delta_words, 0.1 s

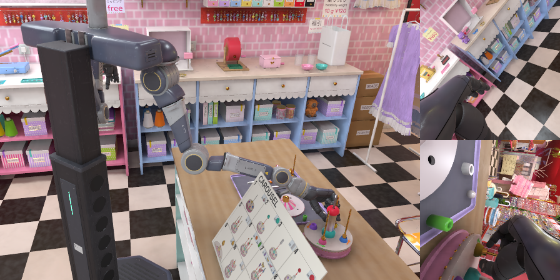R 449 795 1012, 47 56 -68, 83 -2 56, 12, tips 15 28 124, 15 65 125, 7 44 69, -10 41 61, -21 39 56. L -469 569 1752, 0 100 -1, -16 -1 -99, 96, tips 15 12 123, 21 -106 124, 4 -106 125, -13 -107 122, -28 -104 102. Base. Camera 858, 1 44 90, 100 -3 0

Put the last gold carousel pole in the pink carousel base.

R right 0 open 2t500499500i500501500m499501503r500499502l501499501 L right 0 B500500500
